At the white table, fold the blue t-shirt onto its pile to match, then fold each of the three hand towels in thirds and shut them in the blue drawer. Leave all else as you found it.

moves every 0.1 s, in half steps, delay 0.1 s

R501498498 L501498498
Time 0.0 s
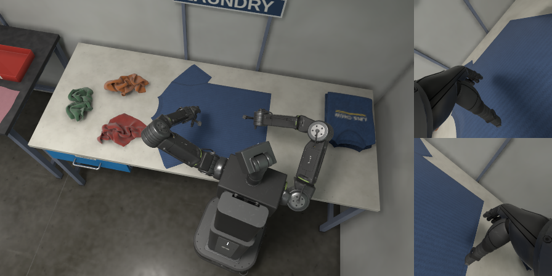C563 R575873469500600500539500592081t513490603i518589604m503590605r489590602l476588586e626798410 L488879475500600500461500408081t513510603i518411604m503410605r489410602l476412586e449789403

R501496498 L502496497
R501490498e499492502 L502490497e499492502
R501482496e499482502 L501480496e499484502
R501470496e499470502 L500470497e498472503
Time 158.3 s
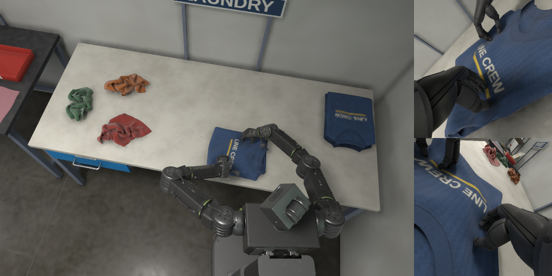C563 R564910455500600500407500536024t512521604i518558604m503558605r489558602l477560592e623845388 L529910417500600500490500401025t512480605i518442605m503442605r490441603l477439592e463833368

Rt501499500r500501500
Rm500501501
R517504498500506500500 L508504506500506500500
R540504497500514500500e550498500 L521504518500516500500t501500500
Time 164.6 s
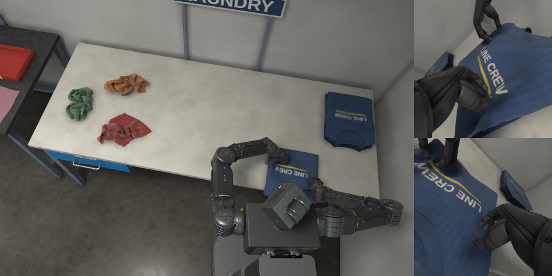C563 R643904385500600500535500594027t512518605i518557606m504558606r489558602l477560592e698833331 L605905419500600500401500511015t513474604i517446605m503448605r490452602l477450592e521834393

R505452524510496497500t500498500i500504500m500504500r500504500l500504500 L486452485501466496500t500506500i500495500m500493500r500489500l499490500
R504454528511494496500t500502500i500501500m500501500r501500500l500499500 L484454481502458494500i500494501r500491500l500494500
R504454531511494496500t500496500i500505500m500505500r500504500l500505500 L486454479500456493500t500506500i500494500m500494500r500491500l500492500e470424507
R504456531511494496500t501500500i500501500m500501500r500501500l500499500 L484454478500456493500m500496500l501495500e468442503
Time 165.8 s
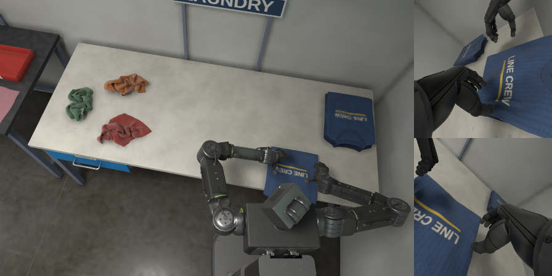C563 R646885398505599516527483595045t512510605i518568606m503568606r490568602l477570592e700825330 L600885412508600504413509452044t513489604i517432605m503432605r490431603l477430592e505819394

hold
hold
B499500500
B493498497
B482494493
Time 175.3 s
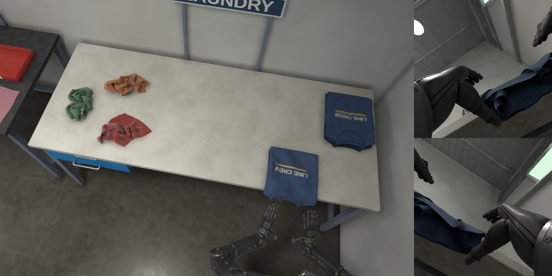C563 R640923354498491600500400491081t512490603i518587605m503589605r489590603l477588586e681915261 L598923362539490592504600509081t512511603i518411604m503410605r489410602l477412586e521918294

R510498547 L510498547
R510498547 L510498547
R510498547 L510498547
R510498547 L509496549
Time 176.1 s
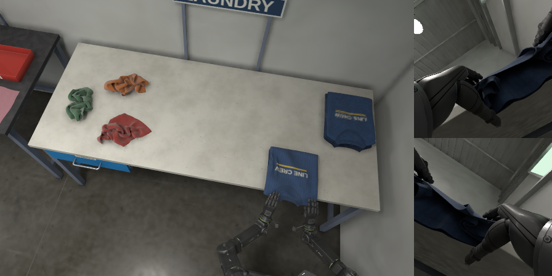C563 R643923369498491600500400491081t512490603i518587605m503589605r489590603l477588586e675915269 L601923377539490592504600509081t512511603i518411604m503410605r489410602l477412586e529917300

R501498506
hold
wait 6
R500496497t500501500i500499500r500496500l500498501 L498496499t500499500i500501500m500501500r500504500l500503502
R500494497498500499500t500507502i500496501m500498500r500493500l500495503 L500494497497500500500t500492502i500504501m500503500r500506500l500504502
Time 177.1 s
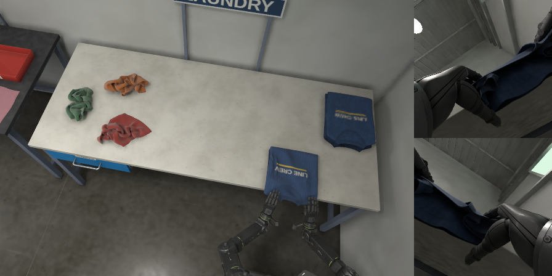C563 R643923370498491600500400491081t512490603i518587605m503589605r489590603l477588586e674914271 L601923378539491592504600509081t512511603i518411604m503410605r489410602l477412586e531917301

R500492497497500500500t500501500i500499500r500499500l500499500 L500492497t500498501i500501501r500501500l500501501
R500490497t500505501i500499499m500495500r500496500l500498501 L500490497t500495501i500505501m500505500r500504500l500502501
R498490496497500500500t500503500i500501499m500495500l500498501 L498490496499500502500i500505500m500505500
R497490498t500505500i500501499m500495500l500498501 L498490496499500502500t500494501i500501500m500501500r500504500l500503502
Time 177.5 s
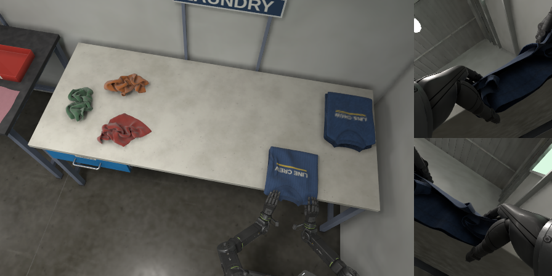C563 R643922370498493600500400493078t512493604i518581607m503587605r490586603l477583588e675914270 L601922378538492592503600508080t512506604i518414605m503413605r489414602l477415587e530917301

R500492497i500503498m500495500r500497500 L498492496497500500500t500482502i500504501m500504501r500503500
R500490497497500500500t500505500i500500498m500495500r500496500l500497501 L500492497497500500500t501471500i500510501m500507501l500502501
R500490497i500503499m500499500l500499501 L500492497497500500500t501471498i500511501m500508500
R500490497497500500500t501516500i500498500m500496500r500497500l500499500 L500490497t501481496i500509500m500506499r500502500l500501501
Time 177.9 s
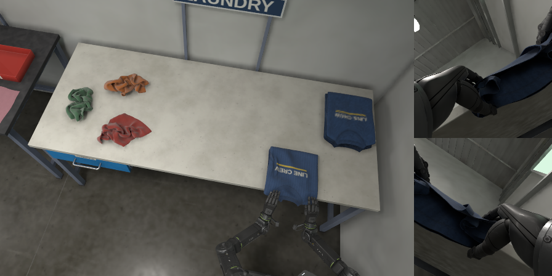C563 R643921370498494600500400494068t513499604i517580607m503580605r490581602l477580590e676914269 L601921378538493592503600506054t513488606i517424608m503419606r490419602l477419589e528917300

R500490497t501528498i500490501m500492500r500497500l500499500 L500490497499500502500t501482492i500517495m500517498r500507500l500505502
R500490497498500499500t502531495i500485501m500490499r500496500l500498501 L498490499499500502500t501492495i500511497m500514499r500509500l500506502
R498490499498500499500t502525493i500484498m500488498r500493500l500494501 L498490499497500500500t500503499i500505497m500507499
R498490499497500500500t501511496m500489499r500490500l500490501 L498494499497500500500t499514504i500500499m500503500r500508500l500508501
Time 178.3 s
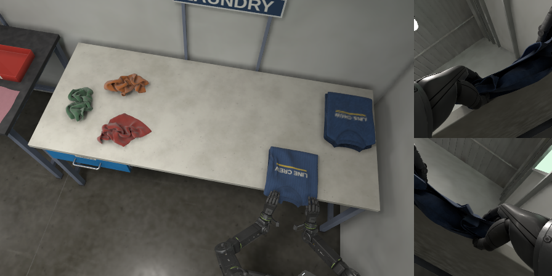C563 R643919369498495600500400495034t514525603i517571607m503573605r490577602l477578591e677914268 L601919378538494592502600505015t514464600i518439605m503433605r490425602l477423591e527916300

R500492500497500500500t500504499i500490497m500487499r500488500l500489500 L498492499497500500500t498524504i500492500m500497500r500503500l500502500
R500492497497500500500t499498502i500494498m500491500r500489500l499492500 L500492500t499516503i500496501m500501501r500505500l500506500
R500492497t499493503i500497499m500496500r500495500 L500490500497500500500t499512501i500496501m500499501r500501500l500502500
R498494499496500499500t498487503i500500501m500500501l500499500 L500490500497500500500t500502500i500502500m501503500r500503500l500504500
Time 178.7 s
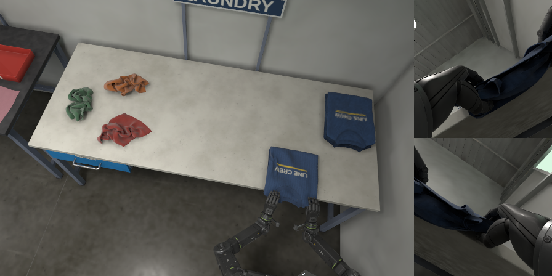C563 R643918370498497600500400497015t515534600i518561605m503561604r490564603l477565591e679913268 L601918377539496592502600504039t513485604i518433605m503433605r490431602l477429592e526916300

R498492499t498483503i500503501m500504501r500503500l500503500 L498490499m501503500
R498492499t499488502i500501501m500501501r500500499l500501500 L498490499499500502500t500493500i500503500m500502500r500505500l500504500
R500490500 L498492499498500503500t501482497i500508499m500504499r500506500l500505500
R500490500497500500500t500500501i500497500m500497500r500497500l500497500 L500490497t502473492i500513497m500507498
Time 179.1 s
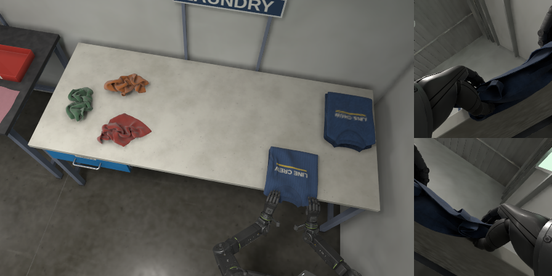C563 R643917369498499600500400499032t513518604i518563606m503563605r490564602l477566592e680913267 L601917378538497592502600502038t513486604i518435605m504436605r490435602l477434592e525916300

R500490500t500507499i500496499m500498499r500494500l500493500 L500490500497500500500t503471490i500515497m500508498r500505500l500504500
R500490497t501519496i500491498m500496499r500494500 L501490498t502481492i499512497m500508498r500505500l500505500
R500488497498500499500t503530491i500487497m500493498l500495500 L500490497497500500500t501489497i499510498m500507499r500506500l500506500
R500486497t503533488i500487496m500493498 L500490497m500507499r500505500l500506500
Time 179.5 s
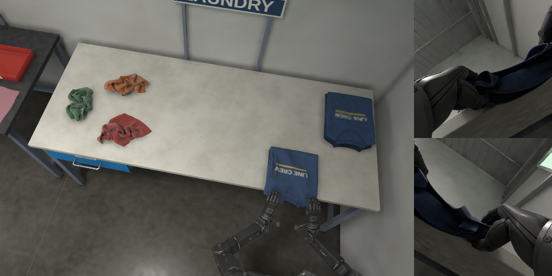C563 R643916370498500600500400500031t512516605i517558605m503560605r490558602l476560592e680913266 L601916378539499592501600501005t514462598i518446604m504442604r490442602l477440592e523916300

R500484497498500499500t503535488i500489497m500494499r500497500l501498500 L498490496t501488496i500511497m500507499r500505500
R500484497t503536487m501496499r500497500l501497500 L498490496499500502500t501487494i500513496m500508498r500505500l500504500
R500482497500500500500t503538486i499491497m501495499r500496500l500497500 L497490498i500514496m500508498l500504500
R500482497500500500500t503540486i499491497m500495499r500496500l500496500 L497490498497500500500t502486493m500508497r500504499
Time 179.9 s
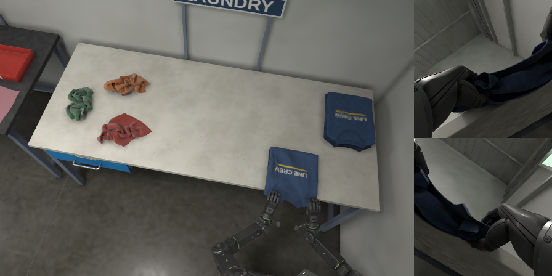C563 R643916370498502600500400502025t513514606i518550603m503554604r490555602l477556592e681913266 L601914378538500592500600500003t514462600i517446605m503445605r490447603l477446592e522916299

R500482497500500500500t503541485i499491497r500496500 L498490496i499515495m501509498r500504499l500502500
R500480497500500500500t504543485i500491497m500496499r500496500l500497500 L498490496497500500500t501484492m501509497l500502500
R498480496500500500500m500496499l500497500 L500490497i499515494
R498480496498500499500t504546484i500492497m500496499r500497500l500497500 L500488497499500502500i500516494r500503500
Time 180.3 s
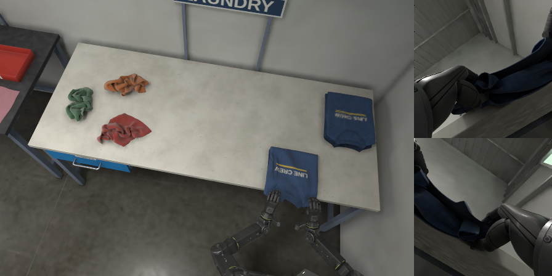C563 R643915370498503600500400503024t513511606i517546603m503550603r490551602l477552592e682912265 L601913378538502592500600498003t514462601i517447605m504447605r489450602l476449592e521916299

Ri499492498r500497500 Ll500501500
R498484496501500498500t504549484m500497500l500498500 Lm500509497
Rt504550483i499493497r500498500l500498500
Rt504551483i500493497m500497499r500498500l500497500 Lt501483491
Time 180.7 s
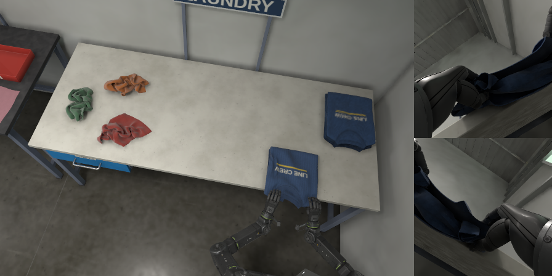C563 R643914370498505600500400505024t513509606i517543603m503547603r490548602l477549592e683912265 L601912378538503592499600497002t515462601i518447605m503447605r489451603l476451592e521916299

Rt504552483i500493497m500497499r500497500 Lr500502499l500501500
Rr500498500
Ri500493497
Rm500497499r500499500l500499500 Li499517494
R499490494t504553482 Lr501502499
Ri499493497r500498500 Lm501509496
Rt504554482 Lt502482491r500503500
hold
Rl500499500
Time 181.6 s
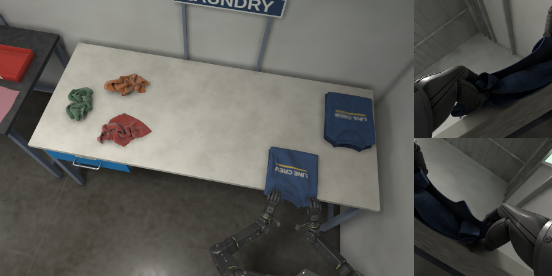C563 R643913370498504600500400504023t513507606i517541603m503544603r489545603l476546592e683912265 L601912378538503592499600497002t515462601i517447606m504448605r489452603l476452592e521916299

Ri499492496m501497499 Ll500501500
hold
hold
L498496493
hold
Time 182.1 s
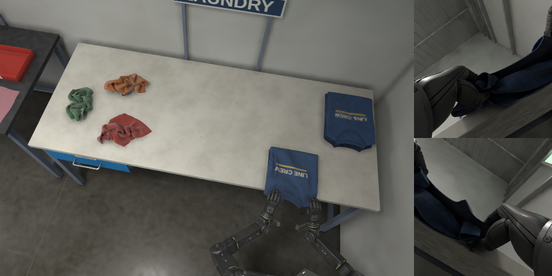C563 R643913370498504600500400504022t513507606i515541602m504544603r489545603l476545592e683912265 L601912378538503592499600497002t515462601i517447606m504448605r489452603l476453592e521916299

hold
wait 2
R497494490503500500500t503548486i501494497m500499499r500499499l500501500 L496500492501500498500t501484492i499516494r501501499l500499500
R497498488t501539492i501500500m500502501r500502499l500503500 L496504489t500495498i500509497m500505498r501498499l500496500
R497502488506500499500t500520498i501512503m499510502r500507499l500509500 L497508488504500498500t498510502i500500499m500498499r500493499l500491500
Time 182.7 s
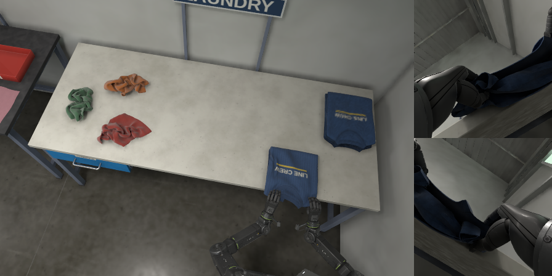C563 R643913370498503600500400503023t513507606i516541602m504544603r489545603l476546592e682912265 L601912377538503592499600497002t515462601i517447606m504448605r489452603l476452592e521916298

R498504489i502509503m499506502l500505500 L497506490t498512503i501499500m500499500r500495499l501494500
R499514494503500500500t500500498i502513501m500509501r500509500l501509500 L500508497504500498500t498517503i500493500m500494500r500491500l500491500
R500516500503500500500t499500499i502506500m500502500r500504500l501504500 L500510503504500498500t498512502i500496500m500497500r500497500l500497500
R500512500503500500500t499494499i501508500m500507500r500507500l500508500 L499508502505500496500t500509501i500494500m500494500r500494500l500493500
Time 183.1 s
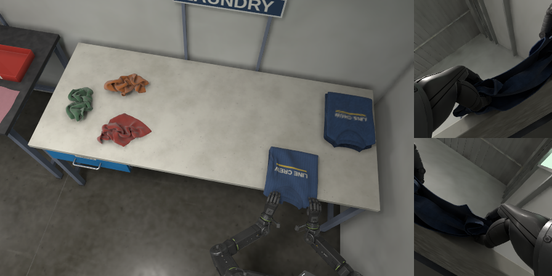C563 R643913368498501600500400501014t513526604i518553605m503552605r489553602l476553592e682912265 L600913376539501592500600499017t513475604i518445605m504445605r489445602l477444592e521916298

R498510499503500500500t500496500i500502500m500503500r500503500l500504500 L498506499t500501500i500499500m500499500r500499500l500498500
R500508497504500501500t500491500i499505500m500508500r500508500l500508500 L500506497506500499500t500503499i500494500m500494500r500494500l500494500
R498508499506500499500t500496501i499501500m500503500r500503500l500503500 L500506497506500499500t500500499i500499500m500499500r500498500l500498500
R498508499t500493500i500506500m500507500r500507500l500507500 L501506498t500505500i500494500m500494500r500494500l500494500
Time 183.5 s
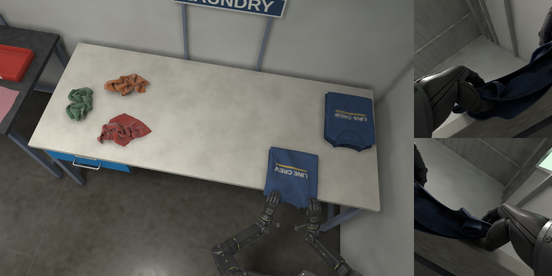C563 R643915369498499600500400499027t512520604i518559605m503559605r489559602l477561592e681913266 L600915376538498592501600502029t512482605i518440605m504440605r489440602l477438592e523916299

R498506499504500501500t500498500i500503500m500502500r500502500l500502500 L498506499504500498500t500502500i500498500m500498500r500498500l500498500
R500506497504500501500t500494500i500507500m500506500r500506500l500506500 L498506499504500498500t500506500i500494500m500494500r500494500l500494500
R500506497504500501500t500498500i500502500m500502500r500502500l500502500 L498506499504500498500t500502500i500498500m500498500r500498500l500498500
R498506499506500499500t500494500i500506500m500506500r500506500l500506500 L500506500504500498500t500506500i500494500m500494500r500494500l500494500
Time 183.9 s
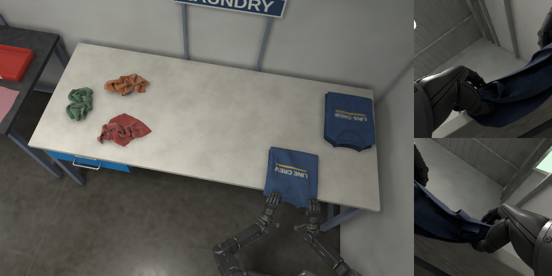C563 R643916369498496600500400496038t512514604i518565605m503565605r489565602l477567592e679913267 L600916376539495592502600504038t512486604i518435605m504435605r489435602l477433592e524916299

R498506499t500498500i500502500m500502500r500502500l500502500 L501506498504500498500t500502500i500498500m500498500r500498500l500498500
R498506499506500499500t500494500i500506500m500506500r500506500l501505499 L501508498504500498500t500506500i500494500m500494500r500494500l501496499
R501506498t500498500i500502500m500502500r500502500l500501499 L500506497504500498500t500502500i500498500m500498500r500498500l501499499
R501506498506500499500t501494500i500505500m500506500r500506500l501503500 L498506499504500498500t500506500i500494500m500495500r500494500l501497500
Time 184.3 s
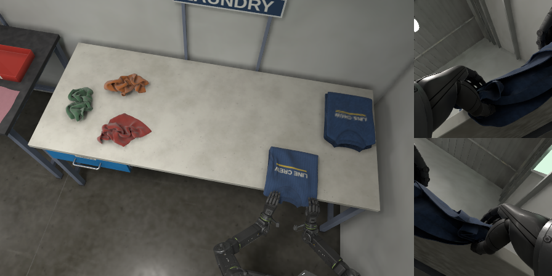C563 R643918369498493600500400493050t512508604i518571605m503571605r489571602l477573592e678914268 L600918376539493592503600507050t512492604i518429605m504429605r489429602l477428592e526917300

R500508500t501498500i500501500m500502500r500502500l500502500 L498506499504500498500t500502500i500498500m500498500r500498500l500498500
R498508499504500501500t500494500i500506500m500506500r500506500l500503499 L498506499504500498500t501506500i500495500m500494500r500495500l500496499
R498506499504500501500t500498500i500502500m500502500r500502500l500502499 L498508499504500498500t501503500i500498500m500498500r500498500
R500506497504500501500t500494500i500506500m500506500r500506500l500506498 L500508497504500498500t500506500i500495500m500495500r500494500l499494498
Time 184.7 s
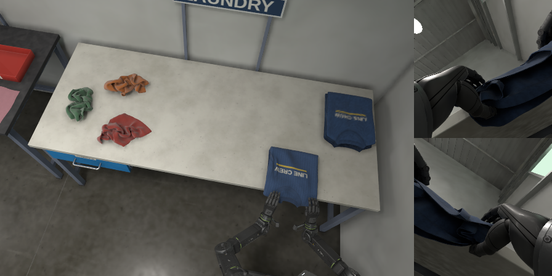C563 R643919369498491600500400491057t513505604i518574605m503575605r489575602l477575591e677914269 L600919376538490592504600509057t512495604i518425605m503425605r489425602l477425591e527917300

R500506497506500499500t500498500i500502500m500502500r500502500l500503499 L501508498506500499500t500503500i500498500m500498500r500498500l500497499
R500508497t500494500i500506500m500505500r500505500l500505498 L501506498506500499500t500506500i500495500m500494500r500495500l500495498e517504498
R498508499504500501500t500497500i500502500m500502500r501502500l500502499 L500506500504500498500t500503500i500497500m500497500r500498500l500498499e519506494
R498506499504500501500t500494500i500505500m500506500r501506500l500505498 L498506499504500498500t500505500i500494500m500495500r500494500l500496498
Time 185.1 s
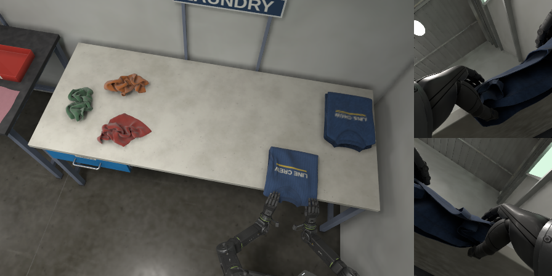C563 R643920368498488599500401488068t512499604i518580606m503579605r489580602l477580590e675914270 L600920376538488591505599512068t513501605i518421606m503420606r489420603l477419589e529917301

R498506499504500501500t500498500i500502500m500503500r500503500l500502499e480508503 L498506499504500498500t500503500i500497500r500497500l500498499
R500506500506500499500t500495499i500505499m500505500r500505500l500504498e480510500 L498506499505500496500t500504499i500496499m500495499r500495499l500496498
R501508498t500497500i500503500e477512500 L501506498
R501506498506500499500t500495499i500505499m500505500r500505500l500503498e480508503 L500506497504500498500t500504499i500496499m500495500r500495500l500497498e520504497
